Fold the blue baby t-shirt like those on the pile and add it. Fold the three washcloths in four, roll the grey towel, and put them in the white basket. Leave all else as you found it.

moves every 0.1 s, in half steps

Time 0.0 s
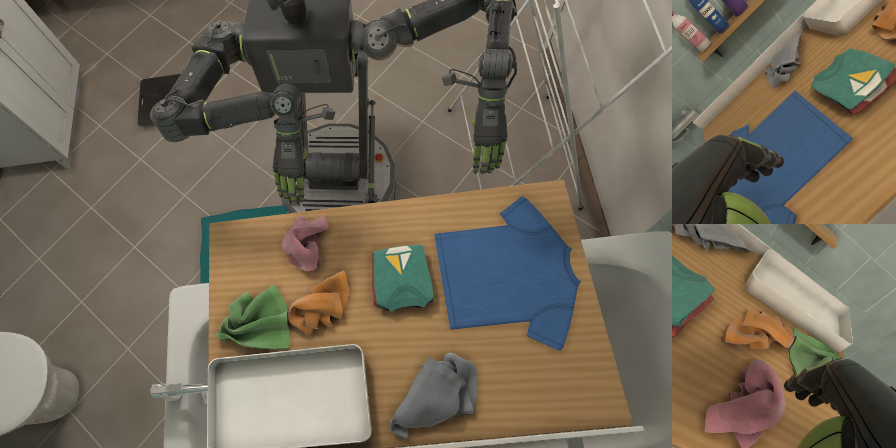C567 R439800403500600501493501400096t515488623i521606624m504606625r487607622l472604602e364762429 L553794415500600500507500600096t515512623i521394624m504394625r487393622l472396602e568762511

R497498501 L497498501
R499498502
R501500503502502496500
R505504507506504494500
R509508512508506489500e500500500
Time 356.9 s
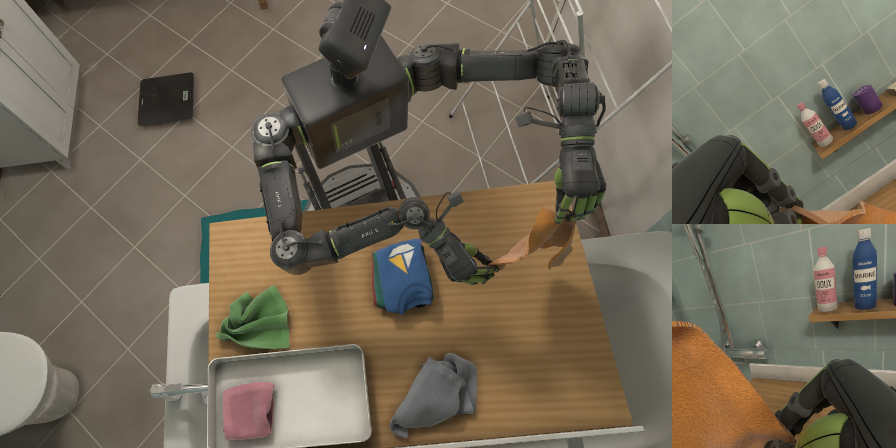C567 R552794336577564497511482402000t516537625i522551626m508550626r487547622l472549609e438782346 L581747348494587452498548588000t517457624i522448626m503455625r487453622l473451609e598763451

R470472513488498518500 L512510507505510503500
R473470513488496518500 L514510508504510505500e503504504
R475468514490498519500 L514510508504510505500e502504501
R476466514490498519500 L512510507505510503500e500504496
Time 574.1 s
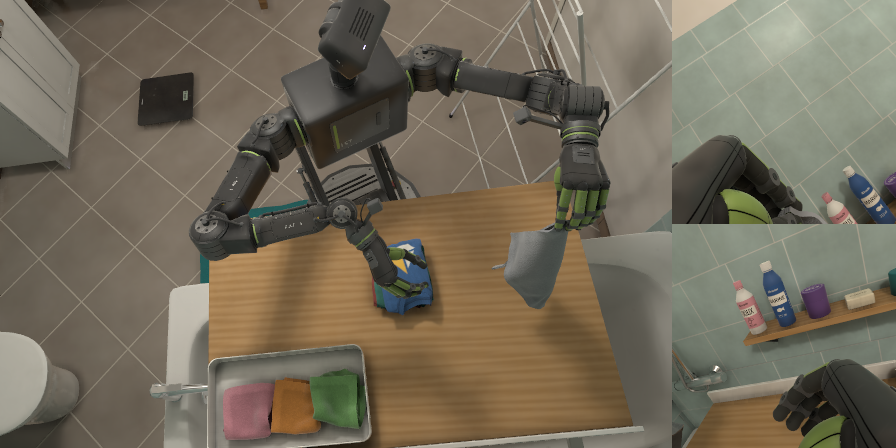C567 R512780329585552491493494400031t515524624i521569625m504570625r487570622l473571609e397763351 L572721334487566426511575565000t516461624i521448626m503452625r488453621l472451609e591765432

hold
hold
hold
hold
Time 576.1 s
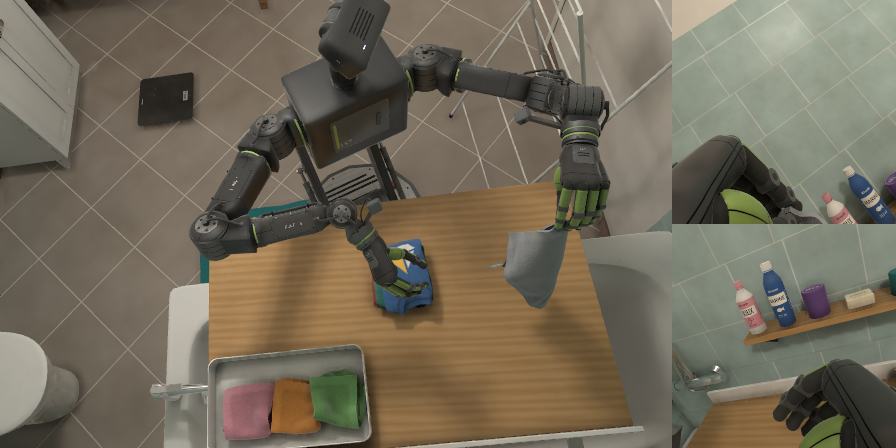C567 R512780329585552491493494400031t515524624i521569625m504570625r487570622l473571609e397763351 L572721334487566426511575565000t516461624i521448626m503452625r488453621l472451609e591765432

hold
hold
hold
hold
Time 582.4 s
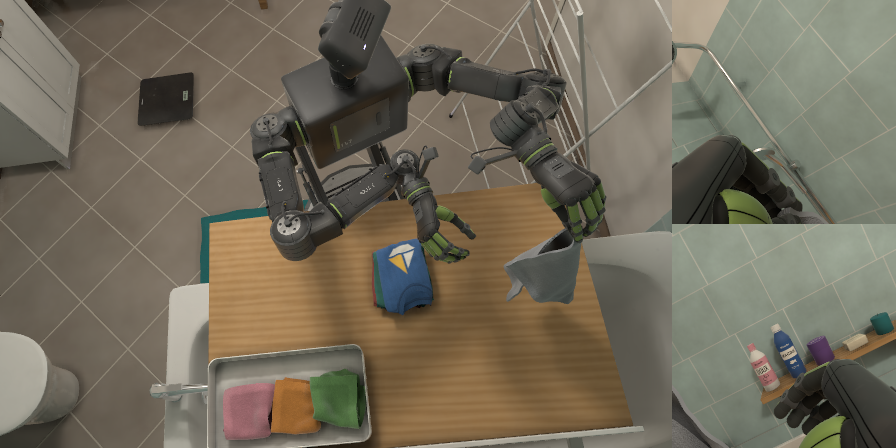C567 R536769342582530451459472413036t515521624i521572625m504573625r487573622l473575609e442762349 L577718329538566435467575557000t515461624i521448626m503452625r488453621l472451609e582753424

hold
hold
hold
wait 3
R499498502t500502500m500499500r500499500l500498500
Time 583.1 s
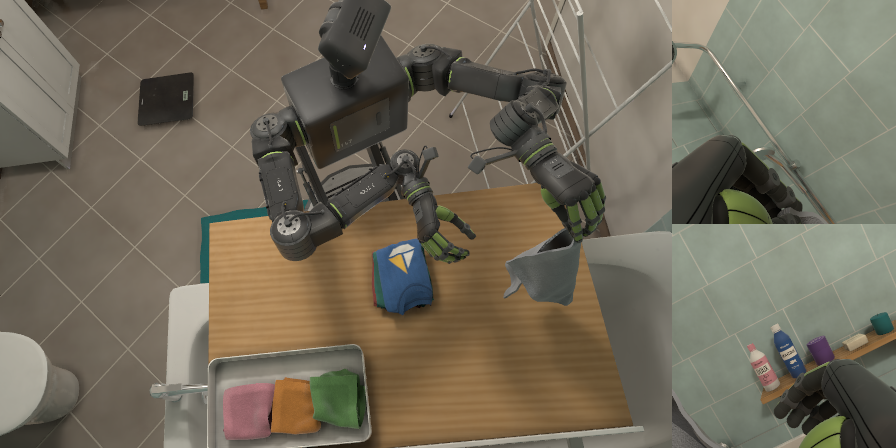C567 R536769342582530451459472413036t515521624i521572625m504573625r487573622l473575609e442762349 L577718329538566435467575557000t515461624i521448626m503452625r488453621l472451609e582753424

R514500494t500506500i500496500m500495500r500495500l500495500
R533502486l500495500
R541502483i500496500m500495500r500496500l500496500e530528503
R541504483t500503500i500499500m500499500r500498500
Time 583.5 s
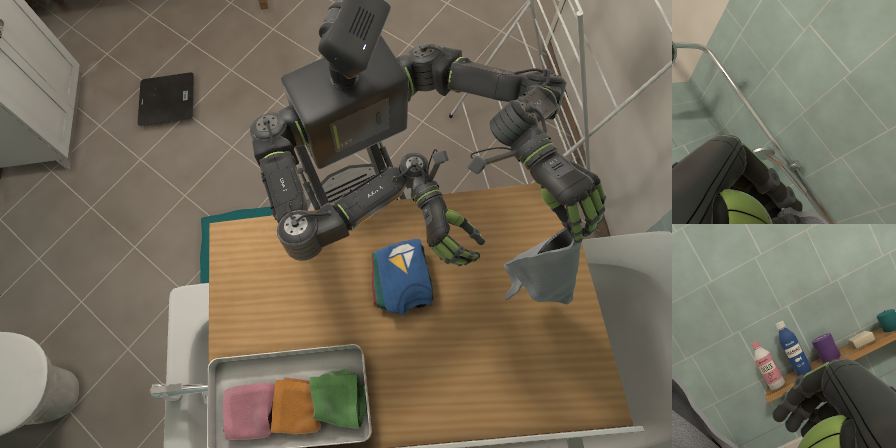C567 R542769340582530451459472413026t515527624i521569625m504568625r487568622l473570609e447765350 L577718329538566435467575557000t515461624i521448626m503452625r488453621l472451609e582753424

R539504482t501513497i500494499m500497499
R537502481t500504499i500498500m500498500
R528502486t500497500m500499500
R518502492
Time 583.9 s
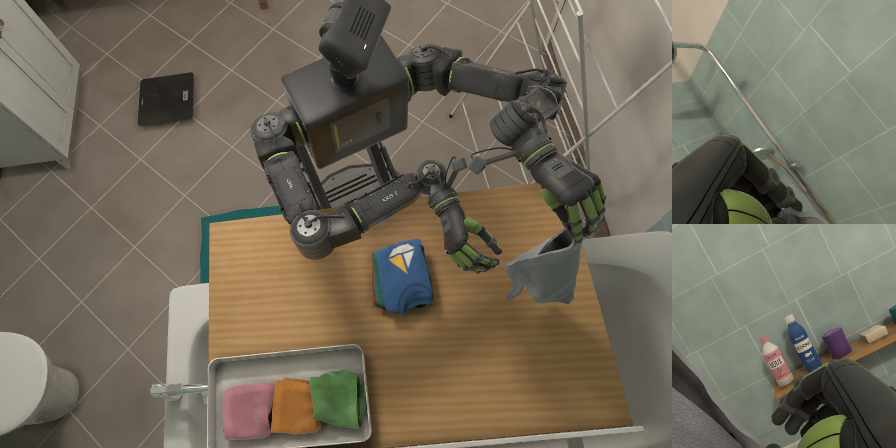C567 R551771336582530451459472413018t515532623i521566625m504565625r487567622l472569609e453768351 L577718329538566435467575557000t515461624i521448626m503452625r488453621l472451609e582753424

R514502491m500501500
R515502492t500498501
R515502492e516520504
R515502492e514526503
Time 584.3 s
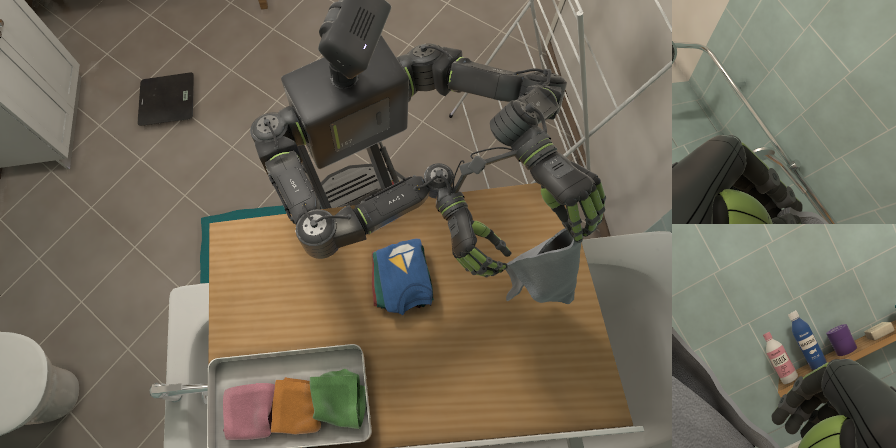C567 R554772334582530451459472413024t515527624i521566625m504566625r487567622l472569609e455770352 L577718329538566435467575557000t515461624i521448626m503452625r488453621l472451609e582753424

R514502491
R514500491
hold
R500498500
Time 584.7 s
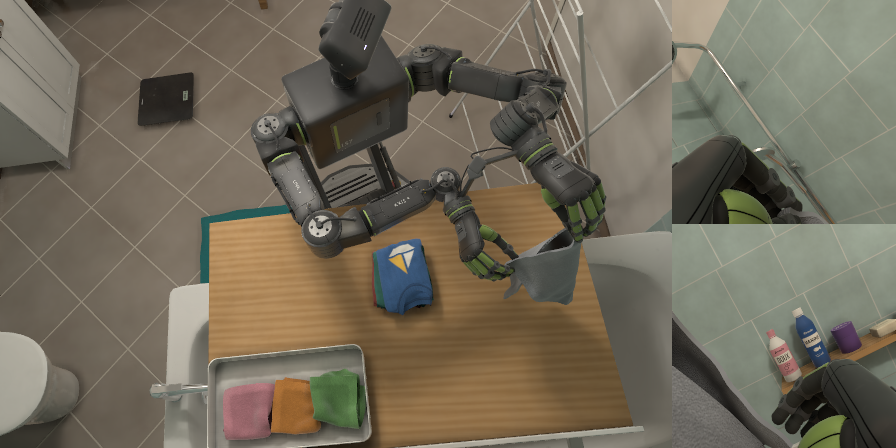C567 R558772332582530451459472413024t515527625i521566625m504566625r487567622l472569609e458772353 L577718329538566435467575557000t515461624i521448626m503452625r488453621l472451609e582753424

R497498501
hold
hold
hold
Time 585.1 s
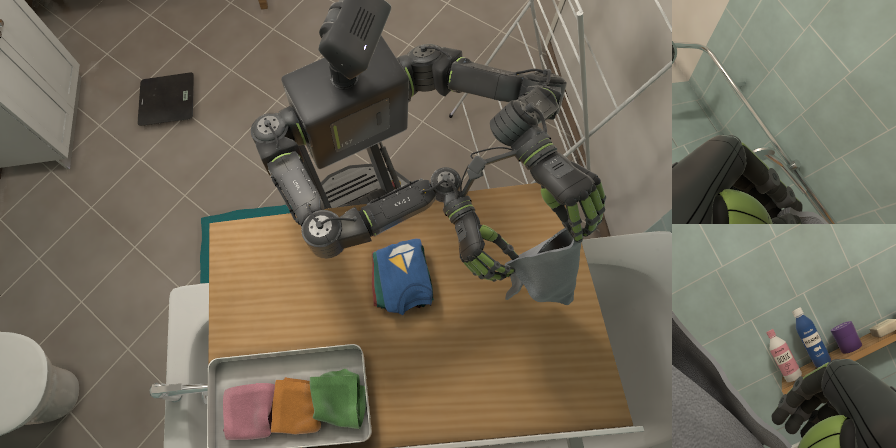C567 R558772332582530451459472413024t515527625i521566625m504566625r487567622l472569609e458772353 L577718329538566435467575557000t515461624i521448626m503452625r488453621l472451609e582753424

hold
hold
R500496500t500506500i500496500m500495500r500495500l500495500
R501496498
R501496498t500506500i500496500m500495500r500495500l500495500
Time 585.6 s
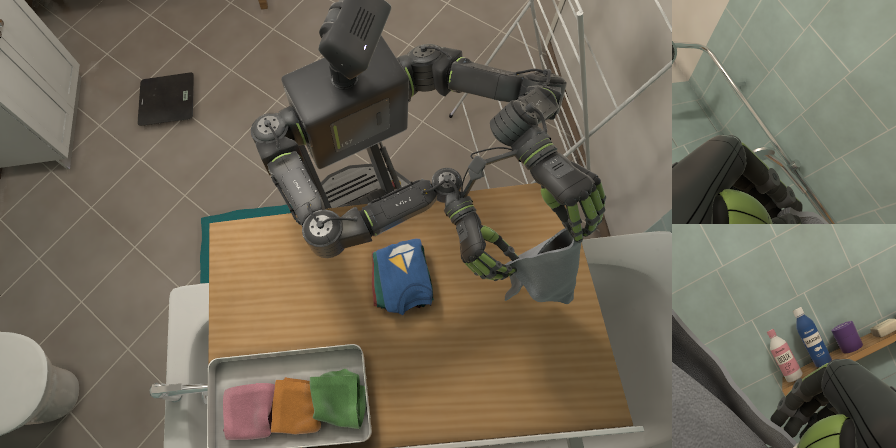C567 R559772331582530451459472413015t515532625i521563625m504562625r487563622l472565609e458772353 L577718329538566435467575557000t515461624i521448626m503452625r488453621l472451609e582753424

R503494499t500505500i500496500m500495500r500495500l500495500
Rt500505500i500496500m500495500r500495500l500496500
Rt500505500i500495500m500495500r500494500l500495500
Rt500505500i500495500m500495500r500494500l500495500
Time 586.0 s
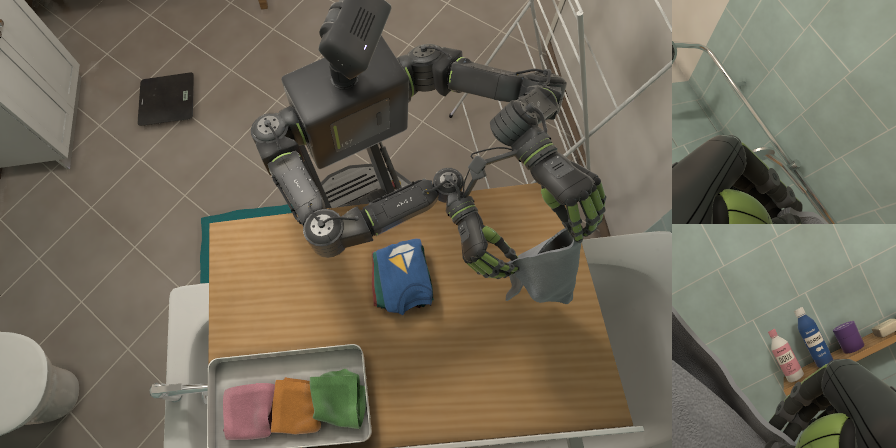C567 R559772331582530452459472413004t515538625i521558625m504556625r487556622l472559609e459772353 L577718329538566435467575557000t515461624i521448626m503452625r488453621l472451609e582753424

Rt500505500i500495500m500495500r500494500l500495500
Rt500506500i500495500m500495500r500494500l500495500
Rt500507500i500494500m500494500r500494500l500495500
Rt500508499i500493499m500494499r500495500l500495500
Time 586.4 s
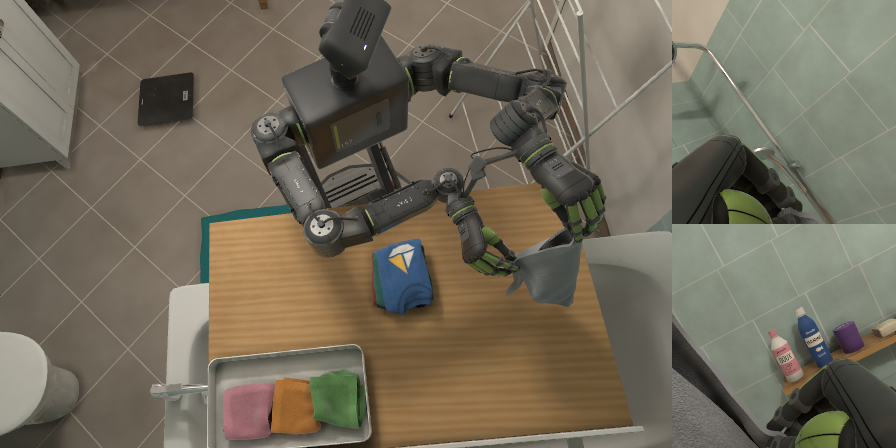C567 R559772331582530451459472413000t515539626i521555627m504552627r487549622l472553609e459772353 L577718329538566435467575557000t515461624i521448626m503452625r488453621l472451609e582753424

Rt500503498i500491498m500494499l501495500
Rt501522492i499487495m501492496
Rt503537484i497480491m502488494
Rt505549475i496476488m502487492
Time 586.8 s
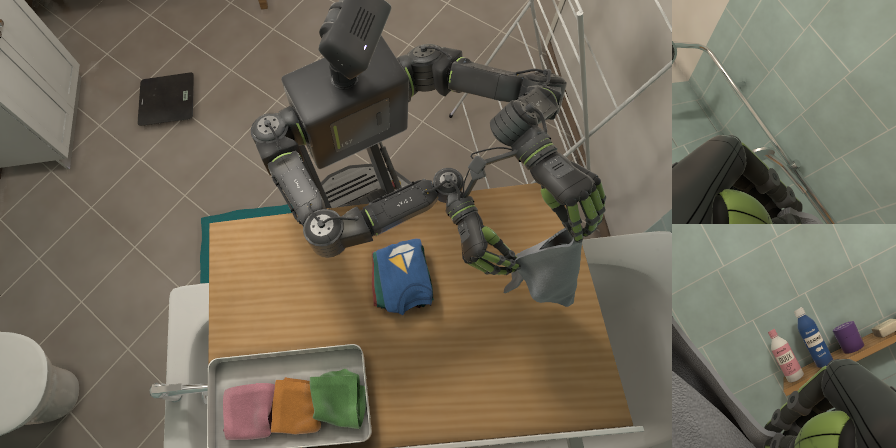C567 R559772331582530451459472413000t517540626i523552626m506551627r487547622l473549609e459772353 L577718329538566435467575557000t515461624i521448626m503452625r488453621l472451609e582753424

hold
Rm499485492
hold
Rt504543476
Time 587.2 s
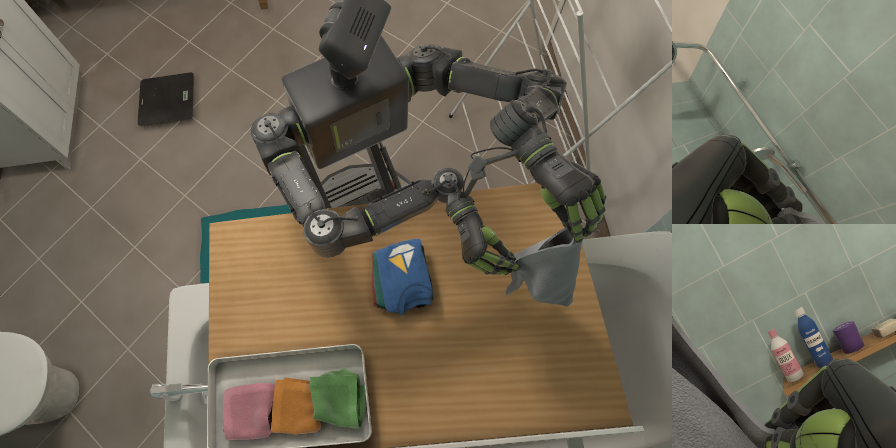C567 R559772331582530451459472413000t517543626i523554627m505549626r487547622l473549609e459772353 L577718329538566435467575557000t515461624i521448626m503452625r488453621l472451609e582753424

hold
hold
hold
hold
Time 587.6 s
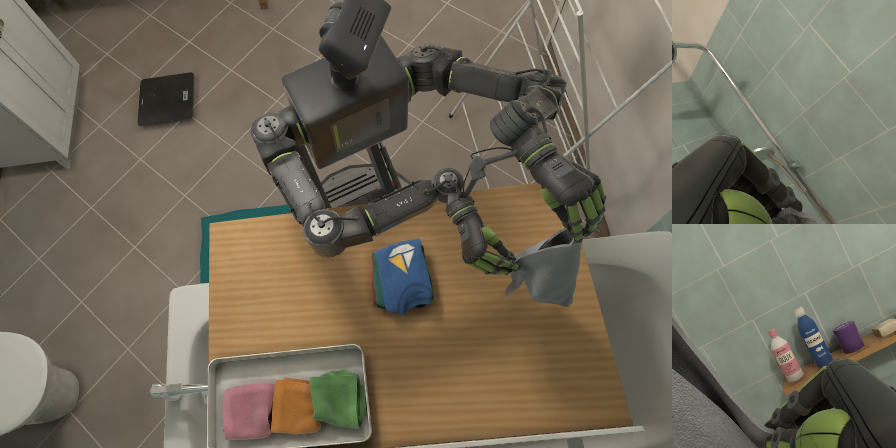C567 R559772331582530451459472413000t517543626i523554627m505549626r487547622l473549609e459772353 L577718329538566435467575557000t515461624i521448626m503452625r488453621l472451609e582753424

hold
hold
hold
hold
R485494499498500504500 L492498502
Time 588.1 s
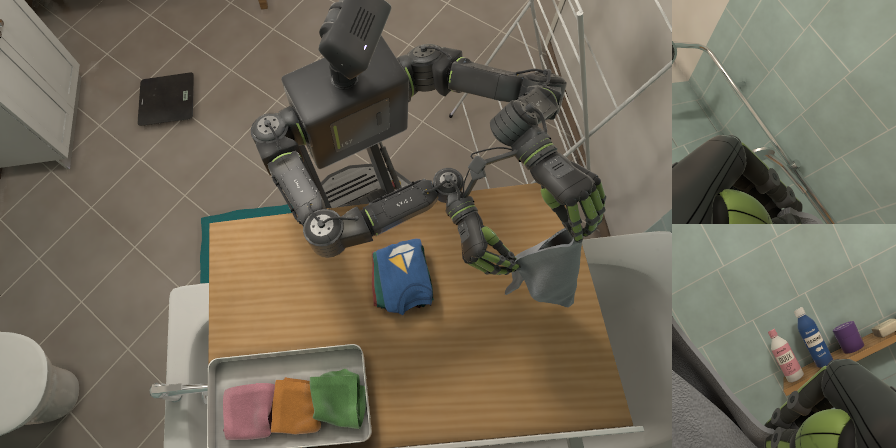C567 R559772331582530452459471413000t517543626i523554627m505549626r487547622l473549609e459772353 L577718329538566435467575557000t515461624i521448626m503452625r488453621l472451609e582753424

R472490494496498507500 L489498503499502502500
R464486492495498509500 L486498504499504502500
R462484491494498511500e464482487 L486498506499504502500
R460482490493496512500e459478487 L486498506499504502500
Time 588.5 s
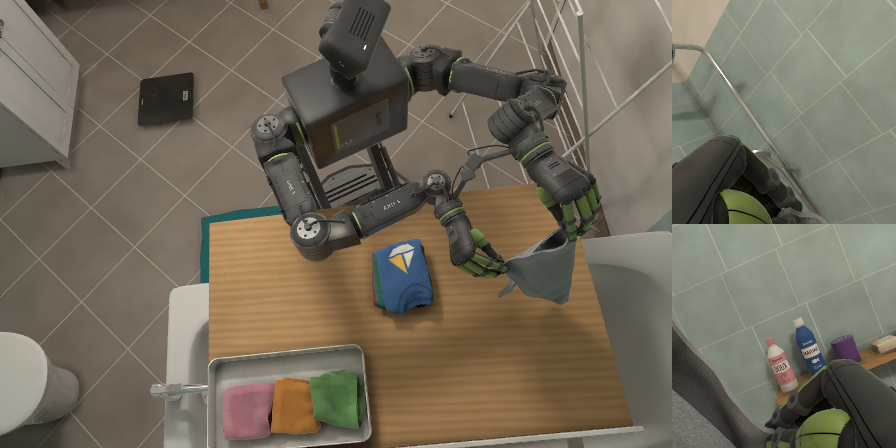C567 R552769329580535452463465414000t517543626i523554627m505549626r487547622l473549609e452770351 L575719329535566434467575558000t515461624i521448626m503452625r488453621l472451609e583754424

R458482489493496512500e457482488 L486498506500504504500
R458480489493496512500e454482489 L486498506500504504500
R456478490492496514500e453480490 L483498507499506502500
R452472488491496516500e447476492 L483498507498506504500
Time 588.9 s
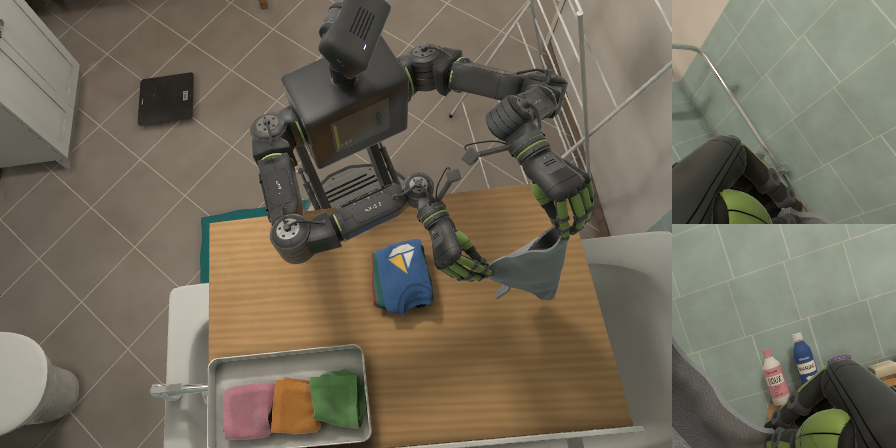C567 R543766326578540452470457415000t517543626i523554627m505549626r487547622l473549609e442765348 L572719330531567432468574558000t515461624i521448626m503452625r488453621l472451609e583754425

R452474488491496516500 L483500507500506504500
R452470488491496516500 L480498507500506504500
R453468486492494519500 L480498507498506504500
R453466486492494519500 L480500507498506504500
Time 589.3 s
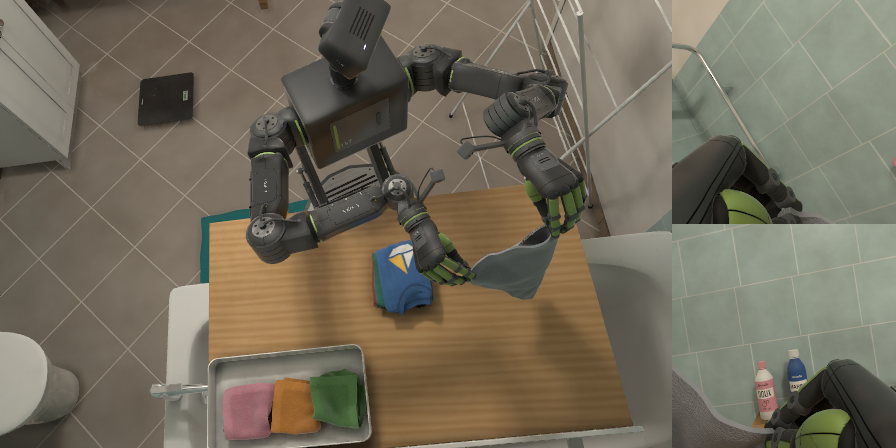C567 R532760323574548452480448417000t517543626i523554627m505549626r487547622l473549609e430760347 L568719331525567430468574559000t515461624i521448626m503452625r488453621l472451609e584755425

R454466489491496518500e449472506 L482500508500506504500
R454462489491496518500e450470509 L483498507500506504500
R456460490491494518500e450476509 L482498508498506504500
R458460489491494518500e456478510 L480500507498506504500
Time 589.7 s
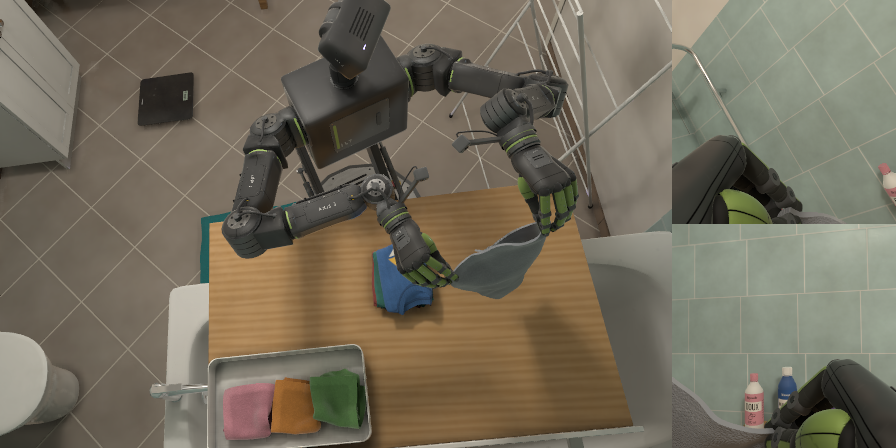C567 R523752320569554451490440420000t517543625i523554627m505549626r487547622l473549609e418755349 L564720332520567428469574560000t515461624i521448626m503452625r488453621l472451609e584756425

R458460489491496518500 L480500507500506504500
R461460488491496518500 L483500507500508504500
R465458490492494519500 L482500508498508504500
R465458493492496519500 L482498508498506504500
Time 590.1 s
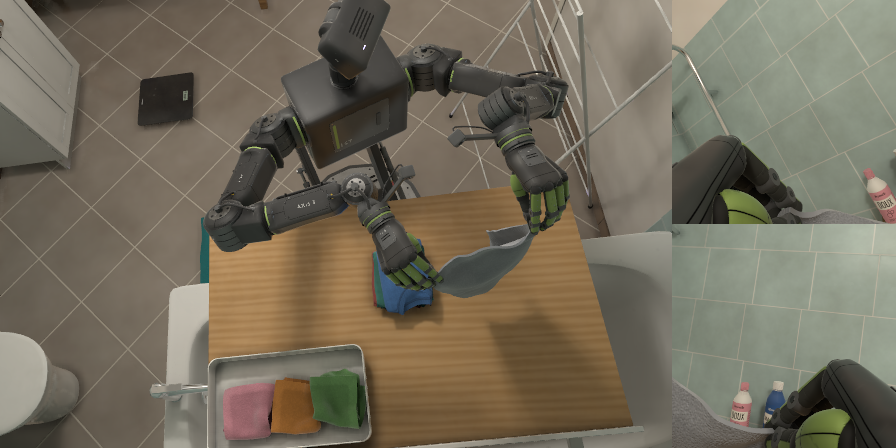C567 R514744317563560450502435424000t517544625i523554627m505549626r487547622l473549609e410750352 L560720333514567427470573561000t515461624i521448626m503452625r488453621l472451609e585757425

R467458494491496518500 L485498508500506504500
R470458493491494518500e473478517 L485500508500506504500
R472458494491496516500 L485500508498506504500
R475460496491496516500 L485498508498506504500
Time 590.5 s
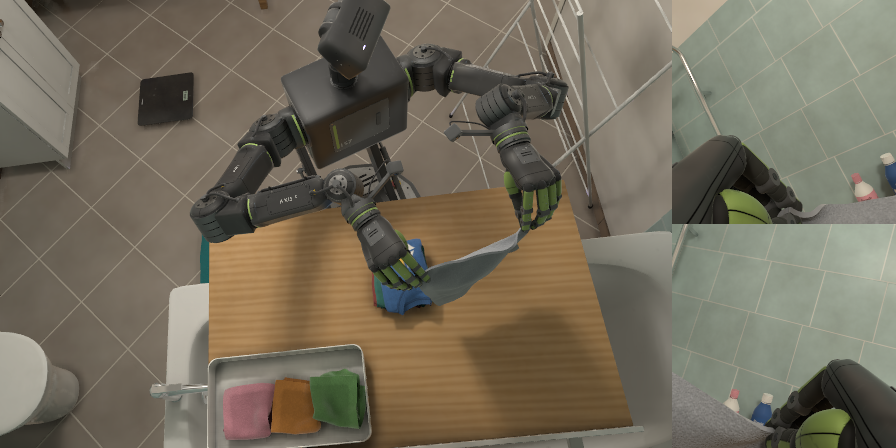C567 R508735315557564448513431429000t517544625i523554627m505549626r487547622l473549609e404746355 L556720334509567426470573562000t515461624i521448626m503452625r488453621l472451609e585758425

R478460495492496514500 L486498506501504503500
R480462496492496514500 L487500507501504503500
R481464497492496514500 L487500507498506504500
R483466498493496512500 L487500507
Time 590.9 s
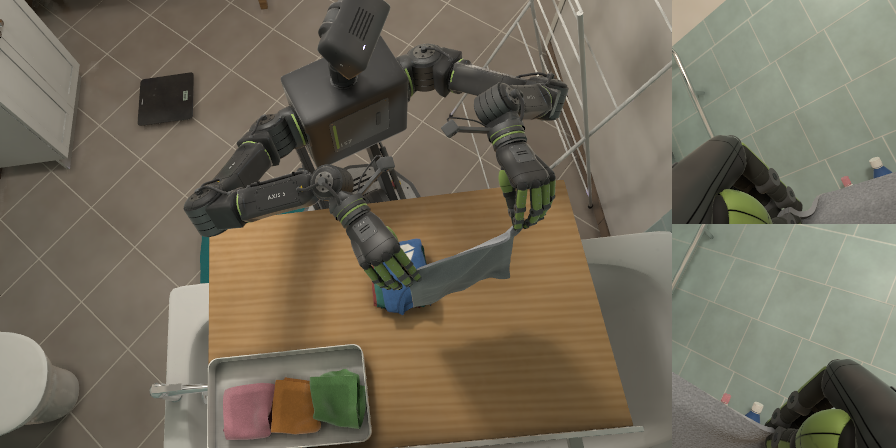C567 R503728313551567446523429433000t517544625i523554627m505549626r487547622l473549609e402743358 L553721335504567426471572563000t515461624i521448626m503452625r488453621l472451609e585759425

R487468500494498511500 L490498506499504502500
R488472501495498509500 L490498506501504503500
R490476501495498509500 L493498505
R495486502 L495498504499502502500
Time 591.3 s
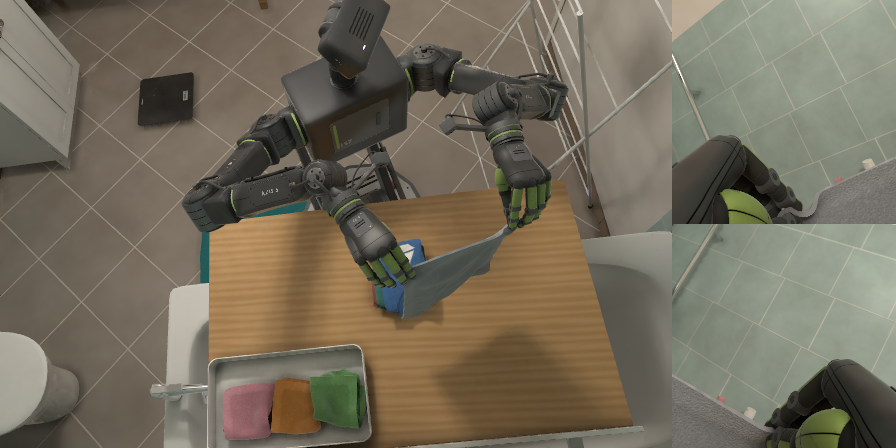C567 R501722313547569445529429436000t517544625i523554627m505549626r487547622l473549609e401740359 L551721336502567426471572564000t515461624i521448626m503452625r488453621l472451609e585759425

hold
hold
hold
hold
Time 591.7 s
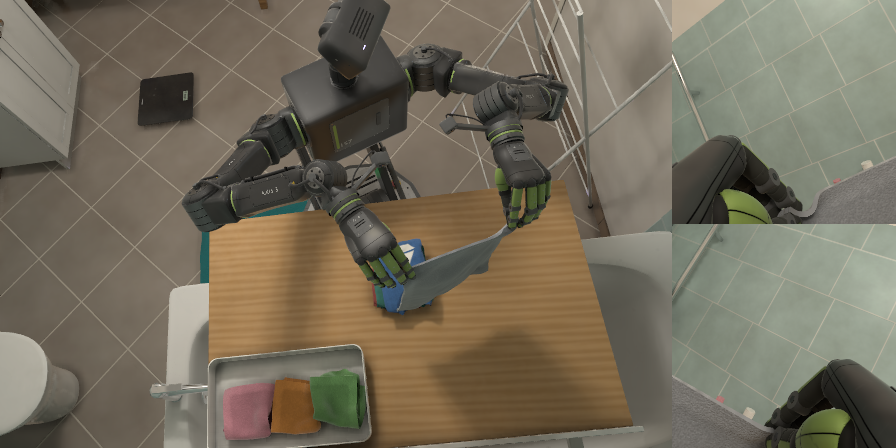C567 R501722313547569445529429436000t517544625i523554627m505549626r487547622l473549609e401740359 L551721336501566425471572563000t515461624i521448626m503452625r488453621l472451609e585759425

hold
R500498504 L501498503
hold
hold
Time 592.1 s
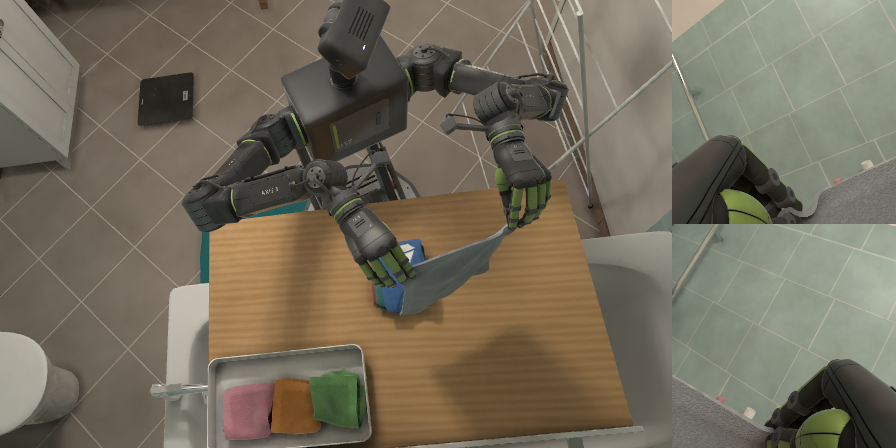C567 R501722313547569445529429436000t517544625i523554627m505549626r487547622l473549609e401740359 L552721336501566425471572563000t515461624i521448626m503452625r488453621l472451609e585759425

L500498504
hold
hold
hold
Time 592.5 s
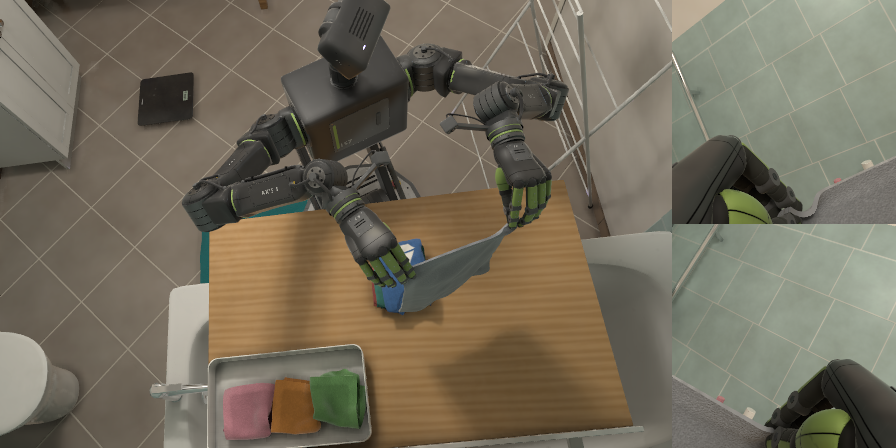C567 R501722313547569445529429436000t517544625i523554627m505549626r487547622l473549609e401740359 L552721336501566425471572563000t515461624i521448626m503452625r488453621l472451609e585759425

hold
hold
hold
hold
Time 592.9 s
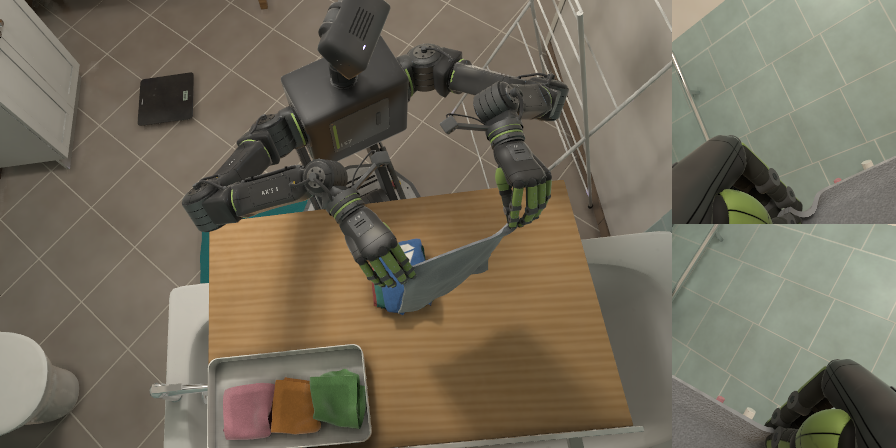C567 R501722313547569445529429436000t517544625i523554627m505549626r487547622l473549609e401740359 L552721336501567425471572563000t515461624i521448626m503452625r488453621l472451609e585759425

hold
hold
hold
hold
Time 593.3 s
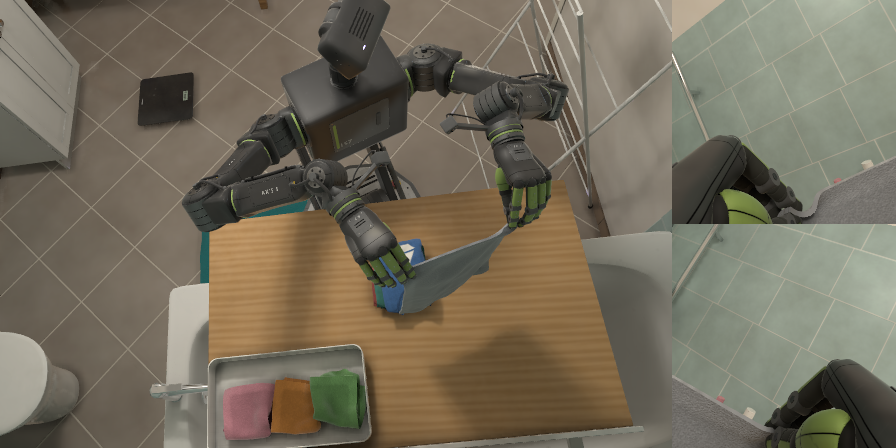C567 R501722313547569445529429436000t517544625i523554627m505549626r487547622l473549609e401740359 L552721336501566425471572563000t515461624i521448626m503452625r488453621l472451609e585759425

hold
hold
hold
hold
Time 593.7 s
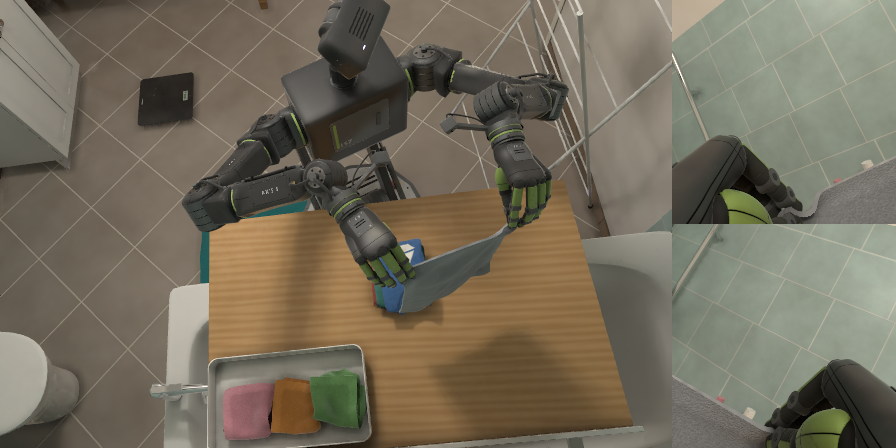C567 R501722313547569445529429436000t517544625i523554627m505549626r487547622l473549609e401740359 L552721336501566425471572563000t515461624i521448626m503452625r488453621l472451609e585759425

hold
hold
hold
hold
